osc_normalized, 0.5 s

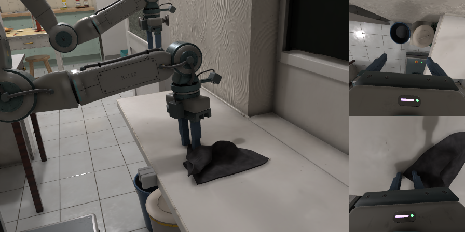R 517 -350 824, 2 -7 -100, 33 -94 7, 30. L 599 240 952, 0 0 -100, 0 -100 0, 110. Camera 276 -995 1185, 28 88 -39, 94 -32 -6

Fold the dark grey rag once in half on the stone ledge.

[0.021, -0.072, 0.005, -0.007, -0.003, 0.002, 0.91, 0.002, -0.003, 0.000, 0.000, 0.000, 0.000, -1.00]
